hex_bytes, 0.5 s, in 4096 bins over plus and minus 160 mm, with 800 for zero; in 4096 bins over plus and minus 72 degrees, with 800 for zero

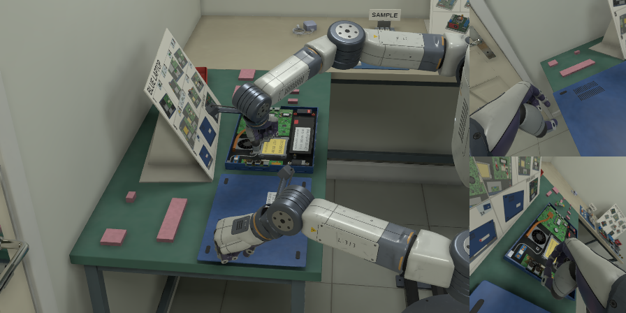R 31 876 1457, 7 100 -1, 15 0 99, 0, tips 17 39 106, 19 52 108, 7 44 74, -10 40 66, -21 39 60. L -29 857 1034, -2 94 35, 99 8 -14, 16, tips 15 -25 124, 15 -69 125, 6 -43 74, -10 -40 66, -21 -39 59. Base. Camera 929, -2 52 85, 100 4 0

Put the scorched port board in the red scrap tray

81E7FF94E7FD80E800DB17FF7918067F4883804800800800800800800800800800800800800800800800D3F800800800800800800800800800800800800800800800800800800
